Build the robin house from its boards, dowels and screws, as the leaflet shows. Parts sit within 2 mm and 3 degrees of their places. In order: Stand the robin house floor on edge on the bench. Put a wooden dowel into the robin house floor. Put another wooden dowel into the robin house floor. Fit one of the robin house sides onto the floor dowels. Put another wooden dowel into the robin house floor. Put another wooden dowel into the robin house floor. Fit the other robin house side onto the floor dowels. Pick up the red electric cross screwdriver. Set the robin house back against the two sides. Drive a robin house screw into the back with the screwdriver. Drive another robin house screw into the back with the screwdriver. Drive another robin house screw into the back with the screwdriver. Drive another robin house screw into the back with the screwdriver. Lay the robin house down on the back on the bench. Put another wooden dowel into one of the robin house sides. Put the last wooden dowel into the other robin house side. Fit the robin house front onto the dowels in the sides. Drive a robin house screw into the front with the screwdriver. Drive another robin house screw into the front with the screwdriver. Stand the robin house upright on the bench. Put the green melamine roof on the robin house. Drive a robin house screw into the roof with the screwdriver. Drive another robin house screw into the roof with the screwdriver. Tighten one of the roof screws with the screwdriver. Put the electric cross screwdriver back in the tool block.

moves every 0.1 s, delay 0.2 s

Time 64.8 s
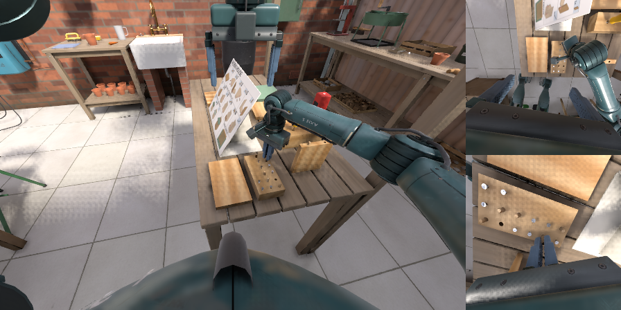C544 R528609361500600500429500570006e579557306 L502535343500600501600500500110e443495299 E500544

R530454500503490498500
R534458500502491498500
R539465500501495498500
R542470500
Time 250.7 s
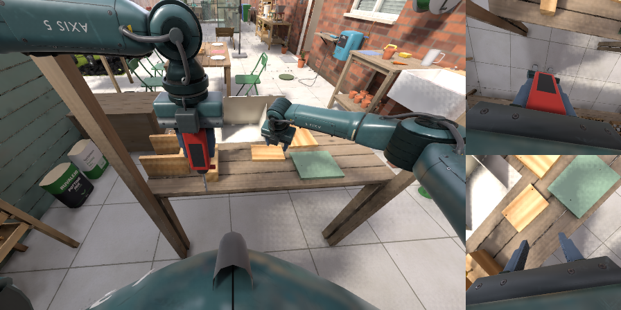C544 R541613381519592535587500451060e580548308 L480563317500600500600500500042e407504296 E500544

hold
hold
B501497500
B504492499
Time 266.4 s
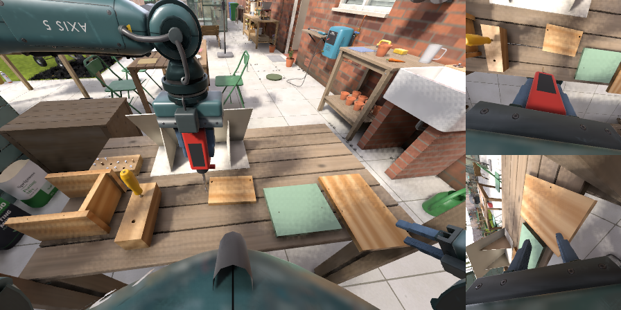C544 R608615294470562573549575456050e627512223 L479562317500600500600500500042e407504295 E500544

R502526493521514516500
R503523496522515513500
R503519497521515511500
R503515497519515508500
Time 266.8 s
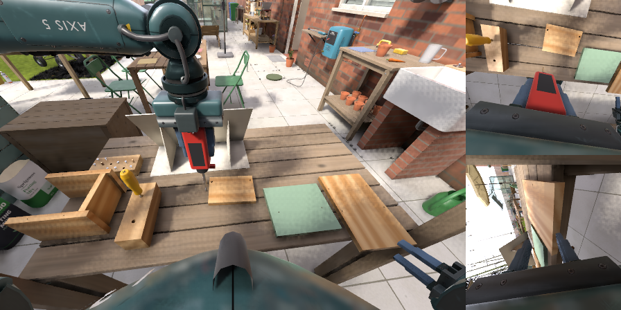C544 R608627288469532590517595472050e632534231 L479562317500600500600500500042e407504295 E500544

R503510497514512505500
R502506498510507503500
R501502499505504501500
hold
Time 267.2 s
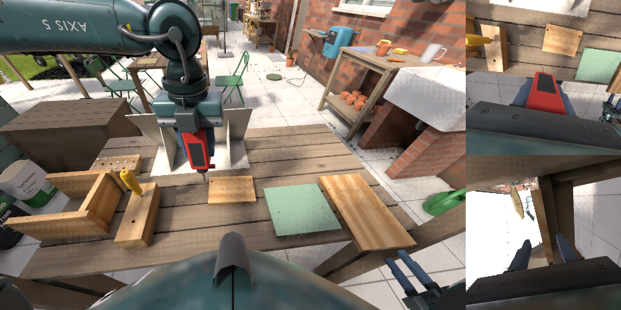C544 R610634286486504599501600496050e630557240 L479562317500600500600500500042e407504295 E500544

hold
hold
hold
R500500504
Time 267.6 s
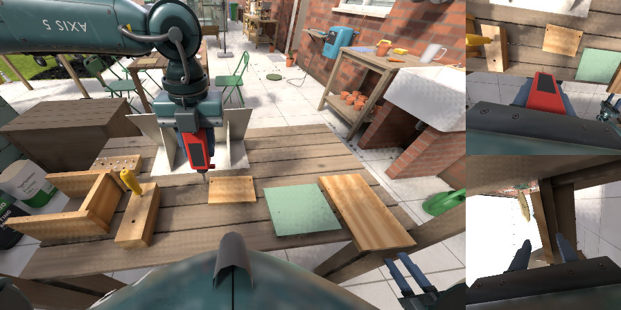C544 R610634286490500599500600500050e629561241 L479562317500600500600500500042e407504295 E500544

R500500509500500500490
R500501515
R500501520500500501481
R500501524
R500500525
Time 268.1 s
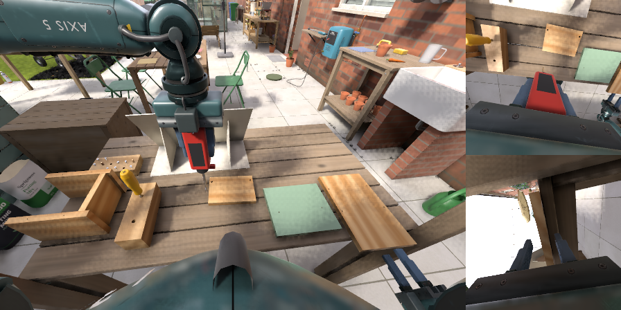C544 R610634290490500599500600500040e629560241 L479562317500600500600500500042e407504295 E500544

R499500520
R499500515
R500500509
R500500506
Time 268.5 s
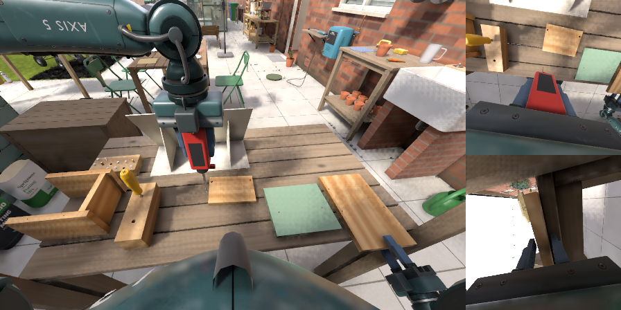C544 R610634299489500599499600500030e629560243 L479562317500600500600500500042e407504295 E500544

hold
hold
R500501503500500500470
hold
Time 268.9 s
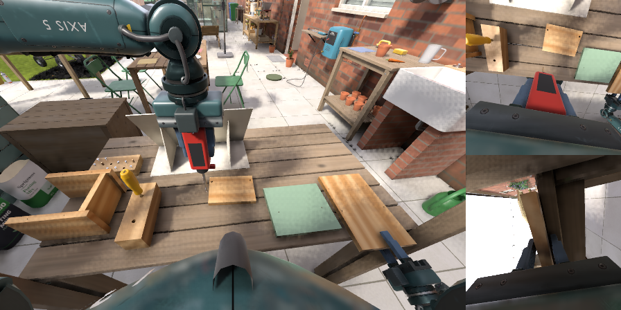C544 R610635302489500599500600500030e629560244 L479562317500600500600500500042e407504296 E500544

hold
hold
R500500503
hold
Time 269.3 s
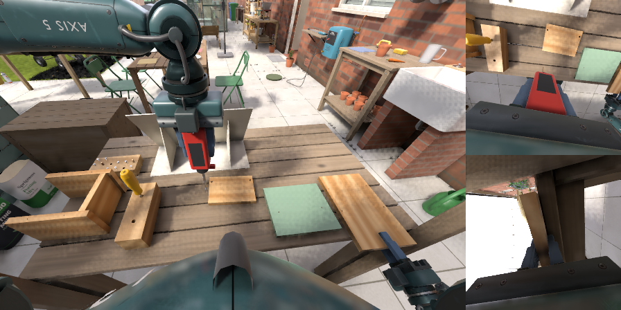C544 R610635302489500599499600500018e629560244 L479562317500600500600500500042e407504296 E500544

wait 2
R500497503 L498499495
R499493503 L495498489
R498486503 L491497479
R496478503 L487497470
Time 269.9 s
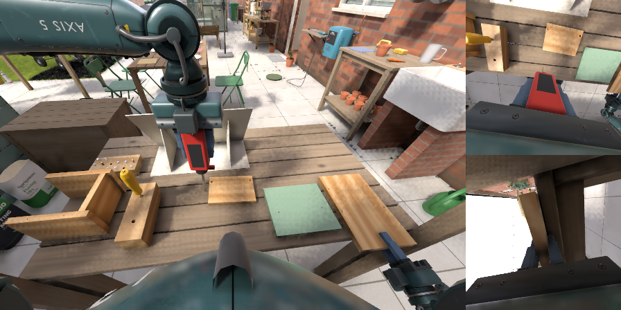C544 R609634301489501599499600499018e628560243 L479562316500600500600500500042e406504295 E500544

R490470504503501502500 L485497466e482494485
R484467506503502505500 L485497467e483494485
R479467506502503511500 L489498474e488497489
R476469507501503518500 L493499483e492499493
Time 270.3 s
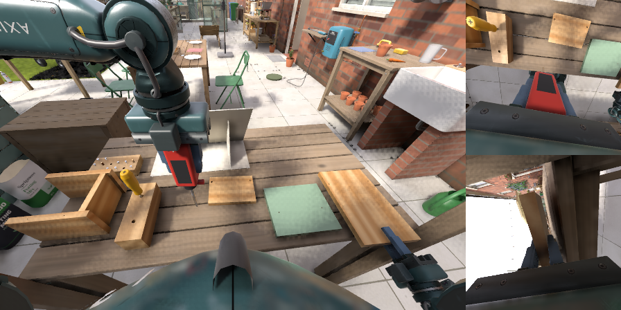C544 R607626302490502600498600498018e631553241 L474562304500600501600500500042e400503290 E500544

R476472507501502525500 L497499492
R478475506501502530500
R482480504501502532500
R484483504501502533500
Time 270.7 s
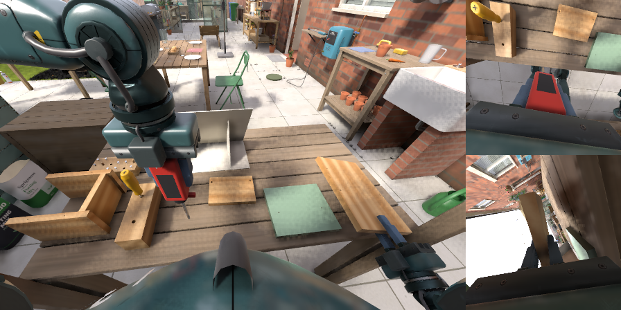C544 R597614305494502600469595496018e632546238 L471562298500600500600500500042e396502287 E500544

R487486504501501533500
R489488503502501534500
R490490502502501534500
R490491502501501533500
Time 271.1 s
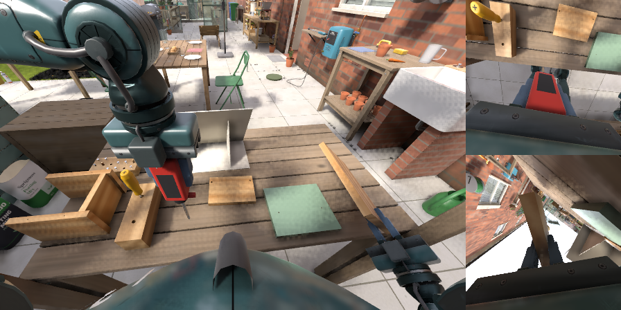C544 R591608307496502600428569496018e632544237 L471562298500600500600500500042e396502287 E500544

R491492502501501533500
R493493502502501533500
R494495502502501533500
R494496501502501533500
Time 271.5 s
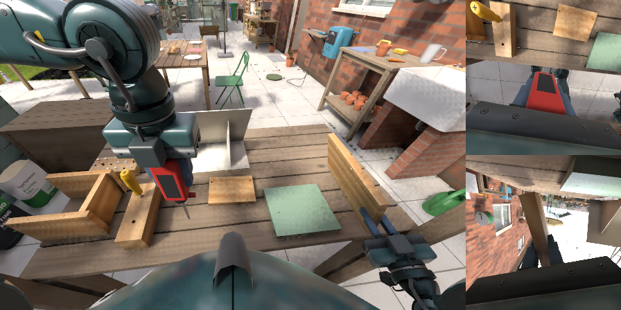C544 R587604308498502600404527498018e632544237 L471562298500600500600500500042e396502287 E500544

R495497501502501533500
R495497501502500534500
R495497501502500533500
R495498501502500533500
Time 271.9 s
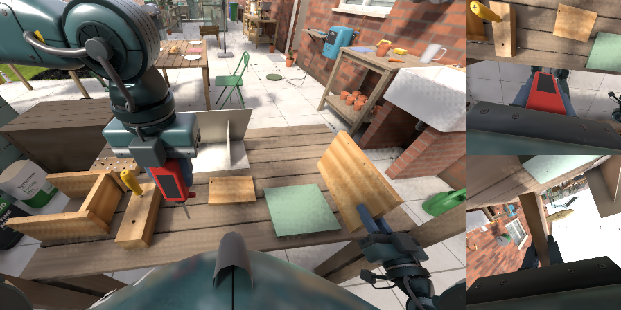C544 R585603308500501600402479500018e632546238 L471562298500600500600500500042e396502287 E500544

R497498501503500533500
R498499501503500533500
R499499500502500533500
R499500500502500533500
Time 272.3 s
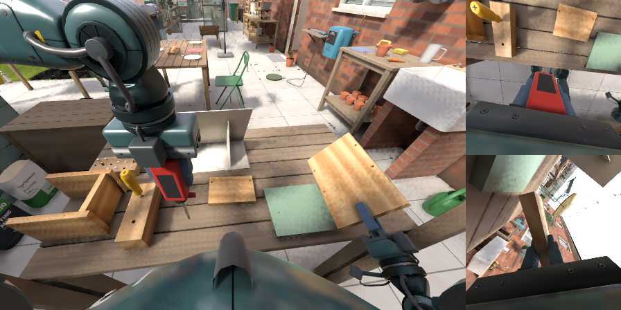C544 R583603309499500600424436500018e632547238 L471562298500600500600500500042e396502287 E500544

R500500500502500533500
R500500500502500533500
R500500500502500531500
R500500500502500527500
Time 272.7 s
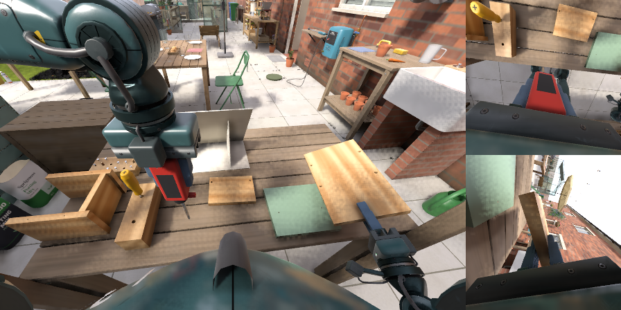C544 R583604309500500600463407500018e632548239 L471562298500600500600500500042e396502287 E500544

R500500500502500520500
R500499499502500512500
R500499499502500506500
hold
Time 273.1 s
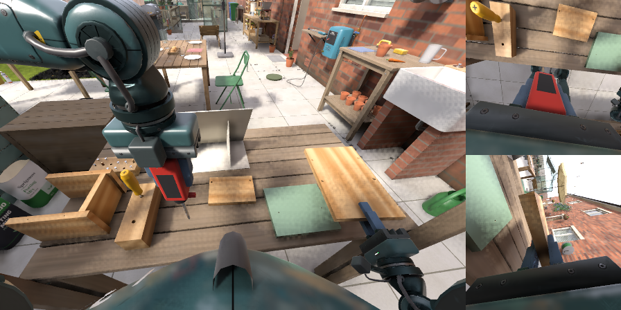C544 R583604309500500600497400500018e631548239 L471562298500600500600500500042e396502287 E500544

hold
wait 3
R500498500 L500498499
hold
hold
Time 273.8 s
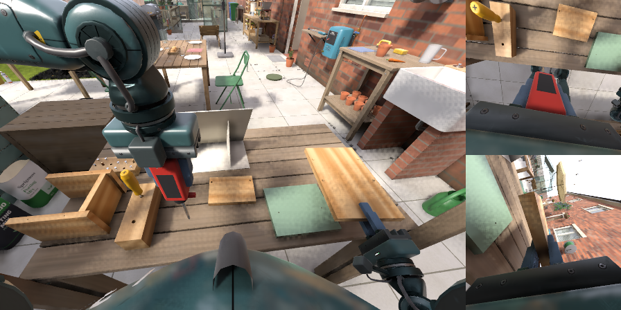C544 R583604309500500600500400500018e631548239 L471562298500600500600500500042e396502287 E500544

R499498500
hold
R500498500
R500494500e500493499 L500494500e500495500
R500486500e500486499 L500487500e500487500
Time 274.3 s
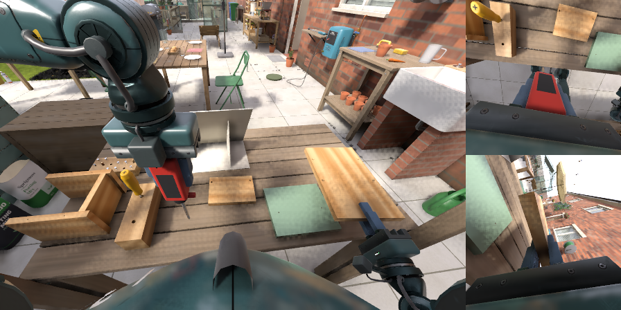C544 R583604309500500600500400500018e631548239 L471562297500600500600500500042e396502287 E500544

R500478499e500478500 L500479500e500479500
R500473499e500474499 L499473499e500476499
R500469500e501471498 L500469499e500474498
R499472500e501474499 L500472500e500476499
